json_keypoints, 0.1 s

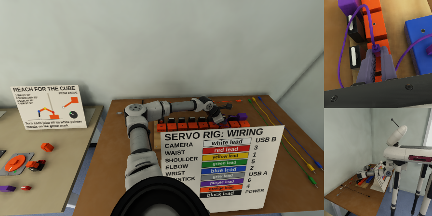R 704 -403 869, 0 -71 -71, -100 -1 0, 11. Base. Camera 250 -3 1477, 69 -3 -72, -4 -100 0
{"arm": {"points": [703.9, -318.3, 953.7, 719.4, -403.3, 869.0, 688.7, -403.5, 869.2]}, "base": [0.0, 0.0, 0.000]}

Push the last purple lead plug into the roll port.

{"arm": {"points": [704.7, -317.9, 946.3, 715.1, -402.4, 861.1, 695.1, -402.6, 861.2]}, "base": [-0.2, 0.2, 0.000]}
